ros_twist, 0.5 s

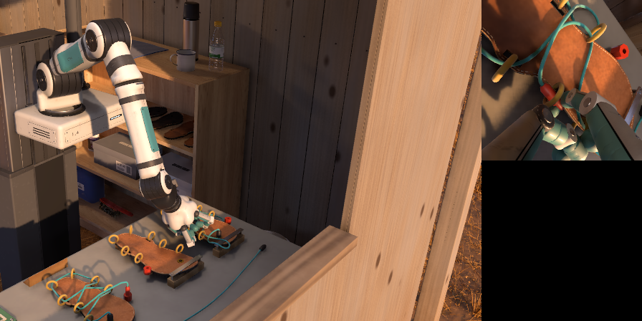R 590 -7 38, 12 58 -80, 96 -26 -5, 37, tips 0 25 107, 9 -2 147, 16 22 108, -16 21 108, -10 -2 148. Base. Camera 1417 -1241 975, -44 79 -43, 86 51 7

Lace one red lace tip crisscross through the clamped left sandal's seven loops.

twist: {linear: {x: 0.001, y: 0.005, z: 0.006}, angular: {x: -0.26, y: -0.14, z: 0.08}}
gripper: {position: 0.036}
thumb: {thumb_x: 0.000, thumb_y: 0.000, thumb_z: 0.000}
index: {index_x: 0.000, index_y: 0.000, index_z: 0.000}
middle: {middle_x: 0.000, middle_y: 0.000, middle_z: 0.000}
ring: {ring_x: 0.000, ring_y: 0.000, ring_z: 0.000}
little: {little_x: 0.002, little_y: 0.000, little_z: -0.002}
cmd_vel: {linear: {x: 0.000, y: 0.000}, angular: {z: 0.000}}
